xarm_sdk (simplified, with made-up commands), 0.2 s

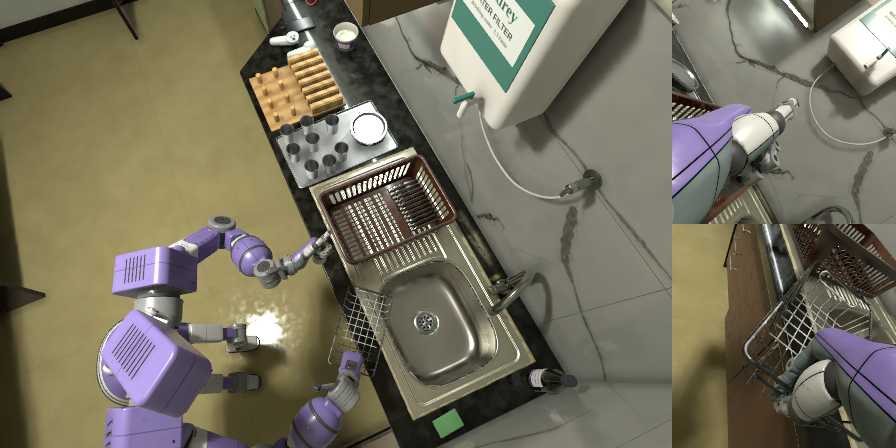R 550 -94 888, 0 -16 -99, 34 93 -15, 0, tips 14 43 123, 23 49 124, 5 53 125, -10 42 56. L 554 217 1139, 93 -36 5, -36 -93 -5, 0, tips 65 -95 80, 23 -40 59, 5 -38 56, -12 -36 48. Base. Camera 539 -118 2293, 1 35 -94, 100 -9 -2
right.set_servo_cartesian([550.2, -93.7, 887.8, -171.2, 3.0, 160.6])
right.set_gripper_position(0)
right.move_thumb(14.3, 42.9, 123.1)
right.move_index(22.6, 48.8, 124.2)
right.move_middle(5.1, 53.0, 124.8)
right.move_ring(-10.0, 42.4, 56.1)
left.set_servo_cartesian([553.5, 216.9, 1139.3, -44.0, -85.9, -157.0])
left.set_gripper_position(0)
left.move_thumb(65.2, -94.7, 80.1)
left.move_index(22.9, -39.5, 58.6)
left.move_middle(5.4, -37.8, 55.5)
left.move_ring(-11.6, -36.4, 48.2)
base.move(0.0, 0.0, 0.0)

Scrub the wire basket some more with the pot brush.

right.set_servo_cartesian([550.5, -93.6, 887.8, -170.7, 3.0, 160.5])
right.move_thumb(19.3, 69.8, 109.1)
right.move_index(19.6, 35.8, 118.2)
right.move_middle(5.1, 37.1, 115.8)
right.move_ring(-10.0, 42.6, 55.8)
left.set_servo_cartesian([553.6, 217.0, 1139.4, -44.6, -85.9, -156.4])
left.move_thumb(64.2, -95.3, 80.1)
left.move_index(22.1, -42.4, 57.0)
left.move_middle(5.0, -42.4, 53.4)
left.move_ring(-12.0, -38.5, 46.5)
base.move(0.2, 0.0, 0.0)
